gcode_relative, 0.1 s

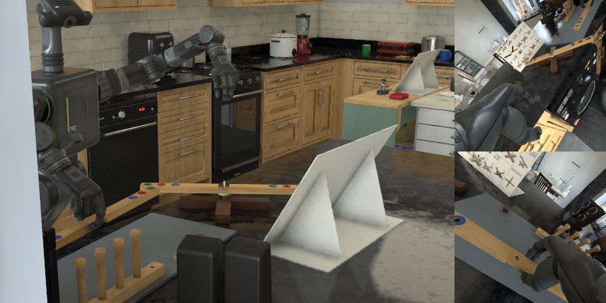R 328 -442 87, 2 8 -100, 98 -21 1, 24, tips 15 26 124, 23 65 126, 7 65 125, -10 40 59, -21 40 53. L 404 402 251, 0 -1 -100, -71 71 -1, 49, tips 15 -15 124, 24 -79 125, 7 -79 126, -10 -40 66, -21 -39 59. Camera 1015 -1695 625, -26 93 -25, 96 27 1

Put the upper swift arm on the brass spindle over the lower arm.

T1 G91 G1 X11.7 Y20.8 Z3.1 A-0.3 B0.1 C1.6 S9.4
T2 G91 G1 X0.0 Y0.0 Z0.0 A0.0 B0.0 C0.0 S49.8
